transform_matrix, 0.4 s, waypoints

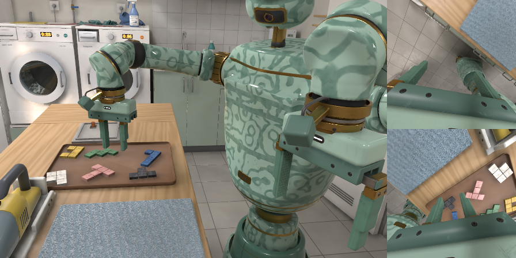R 509 -116 140, -1 0 -100, 71 -70 -1, 40. L 401 406 233, 0 0 -100, 0 -100 0, 110. Base. Camera 715 606 469, -49 -80 -36, -86 51 3
right matrix: 0.701 0.713 -0.006 0.509 0.713 -0.701 0.002 -0.116 -0.003 -0.006 -1.000 0.140; gripper: 0.040
left matrix: 1.000 0.001 -0.001 0.401 0.001 -1.000 -0.001 0.406 -0.001 0.001 -1.000 0.233; gripper: 0.110
base: 0.000 0.000 0.000

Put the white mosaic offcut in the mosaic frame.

right matrix: 0.336 0.942 0.004 0.597 0.942 -0.336 0.007 -0.182 0.008 0.001 -1.000 0.079
left matrix: 1.000 0.001 -0.001 0.400 0.001 -1.000 0.000 0.406 -0.001 0.000 -1.000 0.233
base: 0.000 0.000 0.001
